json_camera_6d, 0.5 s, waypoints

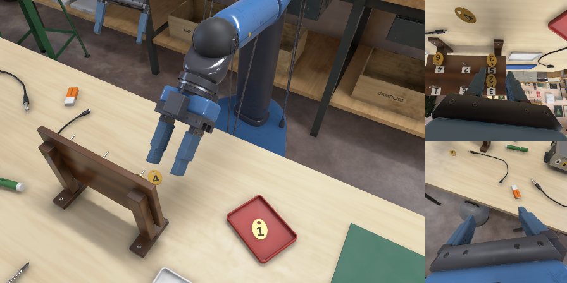R -238 -274 844, -22 97 10, -97 -21 -14, 94. L -78 35 566, -37 93 2, 82 34 -47, 44. Base. Camera 574, 0 -65 -76
{"right": {"position": [-0.238, -0.274, 0.844], "rotation": [0.113, 0.126, -0.986, -0.969, -0.206, -0.137], "gripper": 0.094}, "left": {"position": [-0.078, 0.035, 0.566], "rotation": [0.443, 0.158, 0.883, 0.815, 0.339, -0.470], "gripper": 0.044}, "base": [0.000, 0.000, 0.000]}

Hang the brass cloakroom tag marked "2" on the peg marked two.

{"right": {"position": [-0.238, -0.274, 0.844], "rotation": [0.113, 0.126, -0.986, -0.969, -0.206, -0.137], "gripper": 0.094}, "left": {"position": [-0.096, 0.040, 0.560], "rotation": [0.310, 0.103, 0.945, 0.868, 0.376, -0.326], "gripper": 0.045}, "base": [0.000, 0.000, 0.000]}
